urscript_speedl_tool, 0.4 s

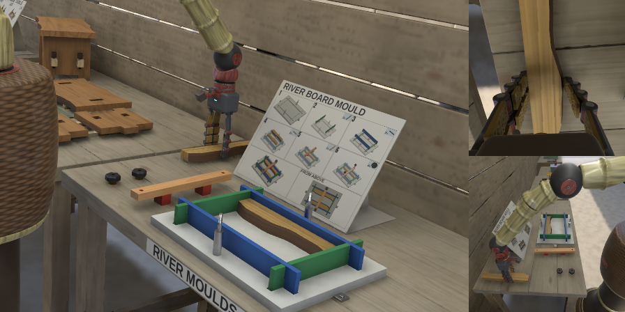R 13 595 1806, -1 100 -1, 61 0 -79, 53. Base. Camera 1464, 3 32 95, 99 -10 0

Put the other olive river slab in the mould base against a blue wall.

speedl(in_tool([-0.030, 0.027, -0.152, 0.01, 0.01, -0.10]), a=5)
rq_move(177)
set_base([0.000, 0.000, 0.000])
